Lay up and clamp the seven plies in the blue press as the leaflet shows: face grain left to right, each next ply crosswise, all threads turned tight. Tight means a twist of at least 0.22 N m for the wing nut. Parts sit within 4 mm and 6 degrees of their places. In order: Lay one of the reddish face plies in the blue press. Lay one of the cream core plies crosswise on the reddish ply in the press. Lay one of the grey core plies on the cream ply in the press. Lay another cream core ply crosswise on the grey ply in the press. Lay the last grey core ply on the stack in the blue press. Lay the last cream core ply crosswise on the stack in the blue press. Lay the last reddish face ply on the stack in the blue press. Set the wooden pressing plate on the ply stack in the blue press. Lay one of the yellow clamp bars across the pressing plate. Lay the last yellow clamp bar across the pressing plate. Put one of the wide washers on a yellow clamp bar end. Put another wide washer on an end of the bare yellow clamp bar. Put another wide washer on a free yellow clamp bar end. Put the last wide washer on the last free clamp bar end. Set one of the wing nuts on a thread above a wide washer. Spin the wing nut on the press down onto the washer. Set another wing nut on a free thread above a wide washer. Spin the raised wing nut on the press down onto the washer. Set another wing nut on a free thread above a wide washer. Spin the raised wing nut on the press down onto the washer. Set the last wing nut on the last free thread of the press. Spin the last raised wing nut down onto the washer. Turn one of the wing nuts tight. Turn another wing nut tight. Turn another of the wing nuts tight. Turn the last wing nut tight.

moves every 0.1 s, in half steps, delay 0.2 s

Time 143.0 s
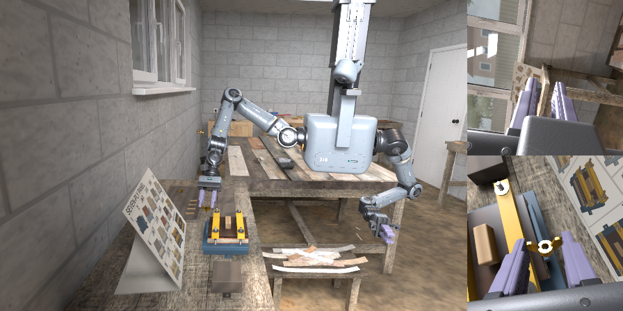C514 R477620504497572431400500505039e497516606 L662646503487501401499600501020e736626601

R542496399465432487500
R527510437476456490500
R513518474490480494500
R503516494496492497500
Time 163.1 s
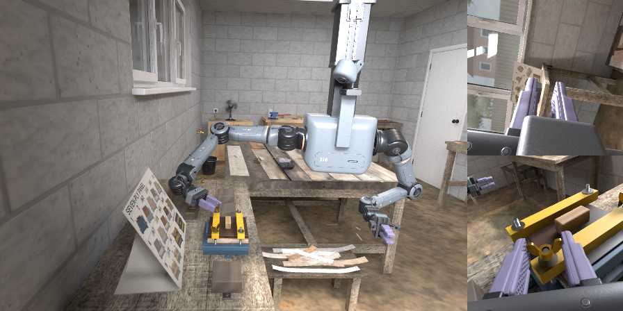C514 R487624518585525455453499412039e484559604 L662646502487501401499600501020e736626601

hold
hold
R500500500500500500513
hold
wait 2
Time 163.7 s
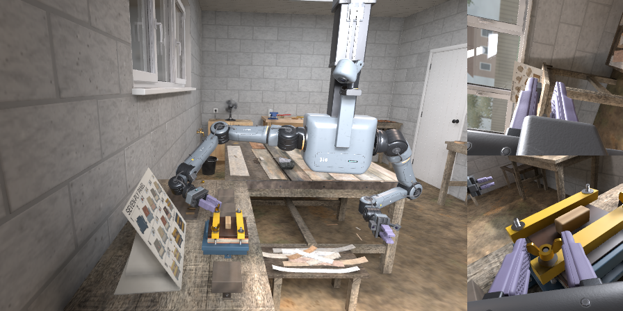C514 R487624518585526455453500412039e484558604 L662646503487501401499600501020e736627601

hold
R501500502502500503500
R501500502506500510500
R498500501508500514500
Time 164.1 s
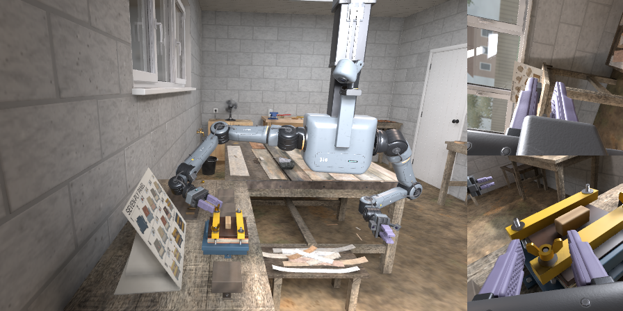C514 R487624518585526455453500412052e484558604 L662646503487501401499600501020e736627601

R499500498509500516500
R499500498509500516500
R500500500509500516500e504474495
R500500500509500516500
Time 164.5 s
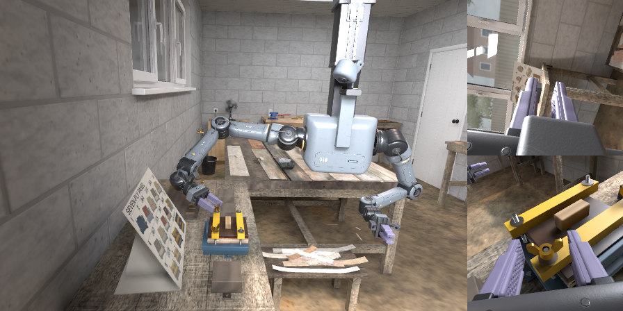C514 R486624518582537456453500412052e484552603 L662646503487501401499600501020e736627601

R500500500509500516500
R501502502510500517500
R498500501510500517500e505472497
R498500501509498516500
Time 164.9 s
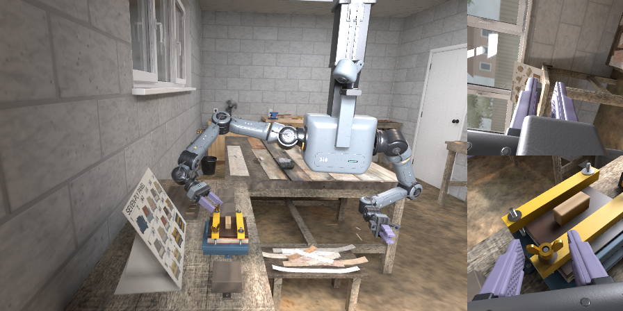C514 R486624518576550459453500412052e485546602 L662646503487501401499600501020e736627601

R500500500509498516500
R498500501514500524500
R498498501528502555500e524418482
R497498502546500587500
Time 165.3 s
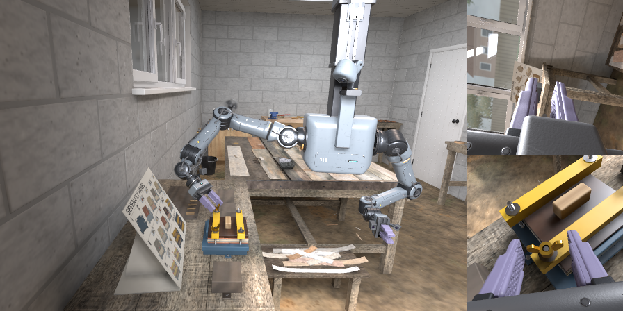C514 R486624518569563464454500411052e486540601 L662646503487501401499600501020e736627601

R497498502552500597500
R501498497548500590500
R517498489529498557500e534454417
R530498479510498522500e510492456
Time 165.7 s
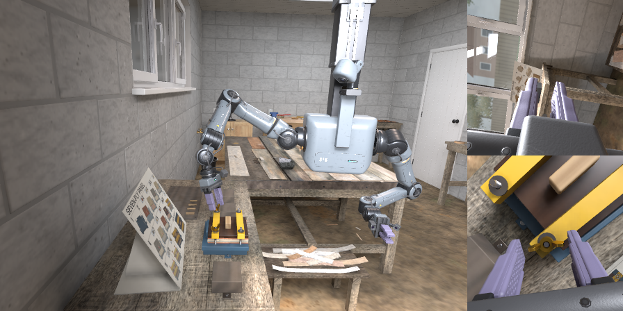C514 R486624519517598491453500412052e494518591 L662646502487501401499600501020e736627601

R518498467
R500498454
R481500453
R467502461
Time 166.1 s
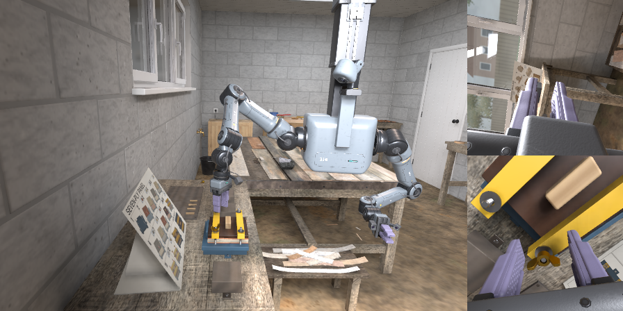C514 R490624513500600500453500412052e498512578 L662646503487501401499600501020e736626601

R474502478
R490500494
R499500498500500500500
R500500500
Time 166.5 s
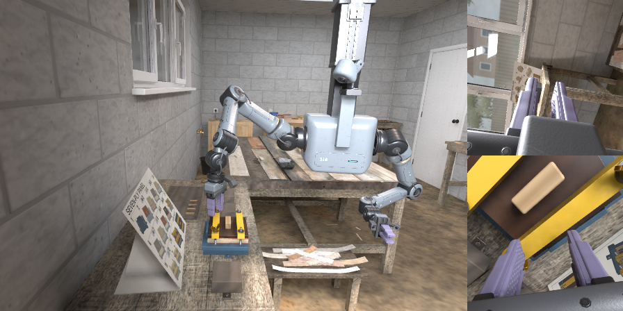C514 R485624507500600500453500412052e499514570 L662646502487501401499600501020e736626601

R496500500
R473500506
R450500512
R447500532
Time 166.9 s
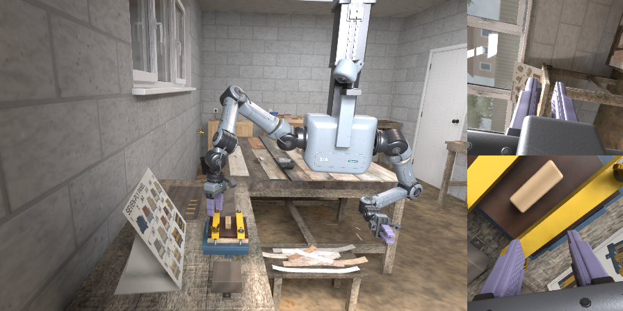C514 R484624507500600500453500411052e499514570 L662646502487501401499600501020e736626601

R461500549
R496500550
R530502541
R554502515
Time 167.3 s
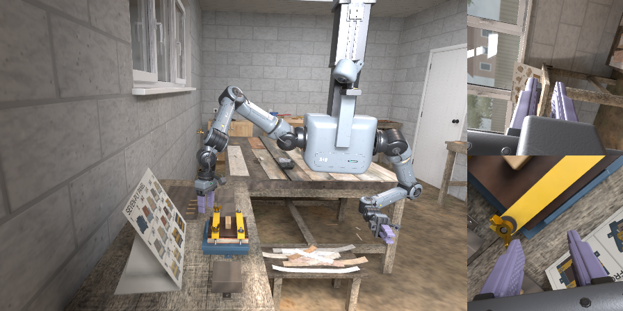C514 R475624514500600500453500412052e497514575 L662646502487501401499600501020e736626601

R566502491
R557500463
R541500445
R503500448
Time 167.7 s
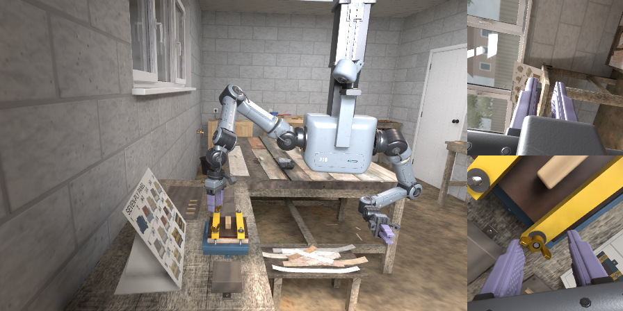C514 R486624516500600500453500411052e498513579 L662646503487501401499600501020e736626601

R469498460
R445498487
R433498512
R444500538
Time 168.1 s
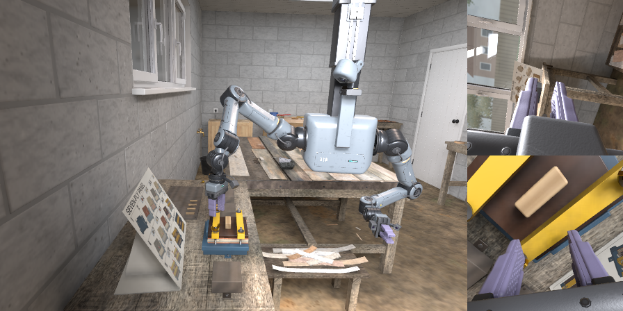C514 R485624506500600500453500412052e499514570 L662646503487501401499600501020e736626601

R463500553
R499502551
R533502539
R556502515
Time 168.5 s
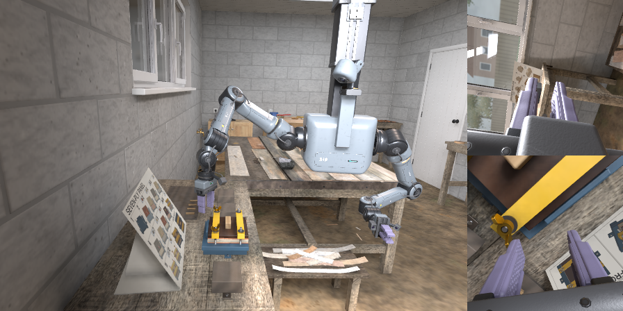C514 R475624514500600500453500412051e497514575 L662646502487501401499600501020e736626601

R567502488
R556500462
R536500446
R499500448
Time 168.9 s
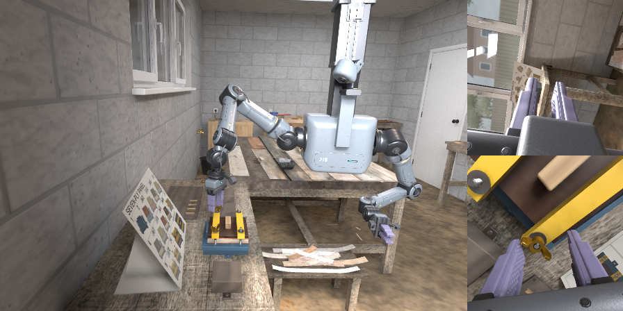C514 R486624515500600500453500412052e498513579 L662646503487501401499600501020e736626601

R465500462
R443498488
R435498515
R446500539
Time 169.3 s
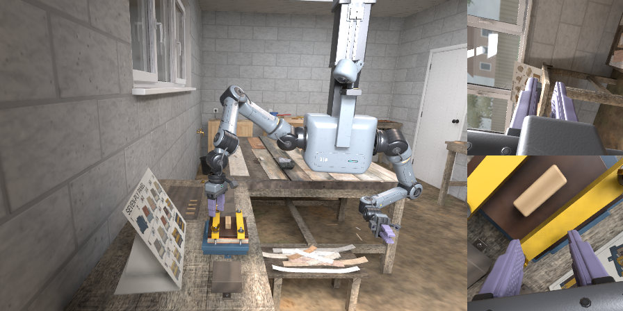C514 R484624506500600500453500412052e499514570 L662646503487501401499600501020e736626601

R467500555
R503500551
R536502535
R558502509
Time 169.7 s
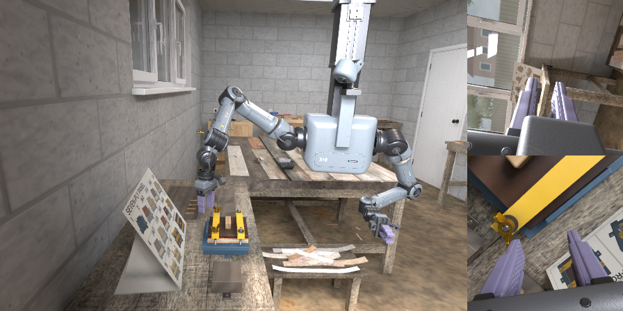C514 R475624514500600500453500412051e497514575 L662646502487501401499600501020e736626601

R567502485
R556502460
R532500446
R495498450
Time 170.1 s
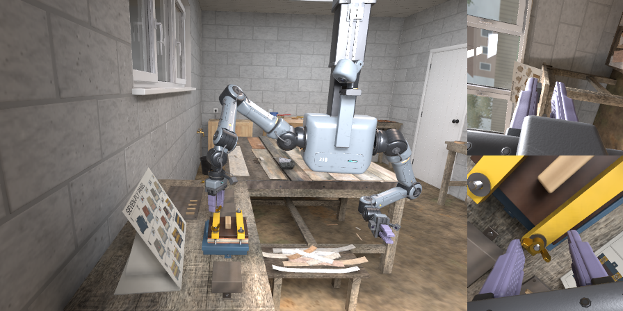C514 R487624515500600500453500412052e498513579 L662646503487501401499600501020e736626601

R462498464
R442498491
R435500518
R446500544
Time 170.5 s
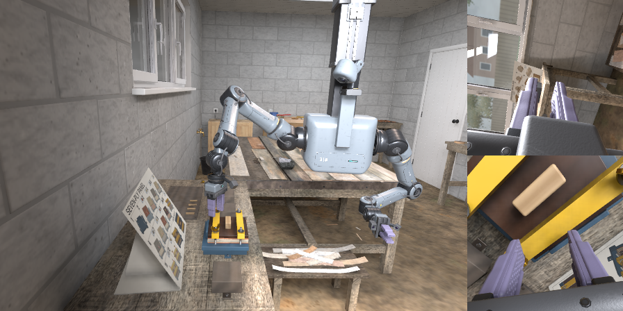C514 R484624506500600500453500412052e499514570 L662646503487501401499600501020e736626601

R469500556
R507502549e491500546
R539502533
R560502505
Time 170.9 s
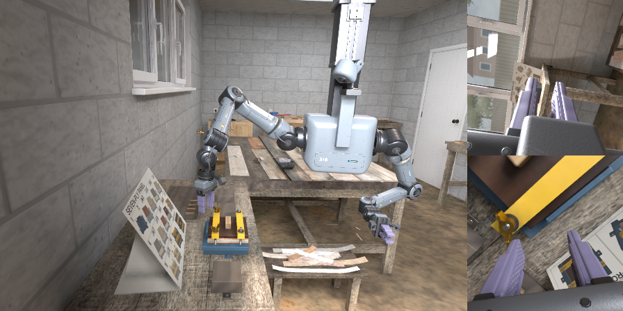C514 R475624515500600500453500412051e497514576 L662646502487501401499600501020e736626601

R567502481
R555500458
R527500446
R489500456
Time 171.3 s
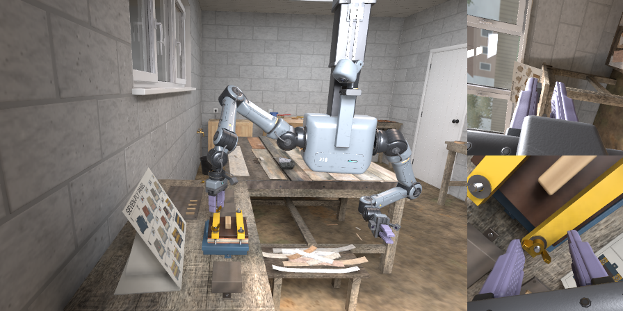C514 R487624515500600500453500412052e497514579 L662646503487501401499600501020e736626601

R462498473
R464498488
hold
hold
